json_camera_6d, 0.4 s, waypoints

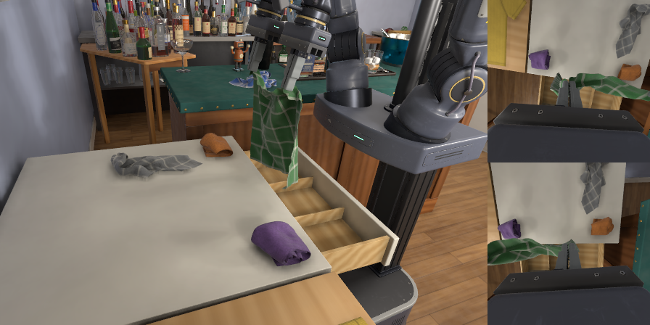R 25 -255 837, -29 88 37, -41 -47 79, 2. L 97 -172 695, -29 88 37, -41 -47 79, 2. Base. Camera 1301, 4 -87 -49
{"right": {"position": [0.025, -0.255, 0.837], "rotation": [-0.866, -0.077, -0.493, -0.407, -0.465, 0.786], "gripper": 0.002}, "left": {"position": [0.097, -0.172, 0.695], "rotation": [-0.866, -0.079, -0.494, -0.406, -0.466, 0.786], "gripper": 0.002}, "base": [0.000, 0.000, 0.000]}

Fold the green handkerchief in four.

{"right": {"position": [0.028, -0.258, 0.837], "rotation": [-0.865, -0.079, -0.496, -0.408, -0.465, 0.785], "gripper": 0.003}, "left": {"position": [0.101, -0.175, 0.695], "rotation": [-0.866, -0.081, -0.494, -0.406, -0.465, 0.787], "gripper": 0.000}, "base": [0.000, 0.000, 0.000]}
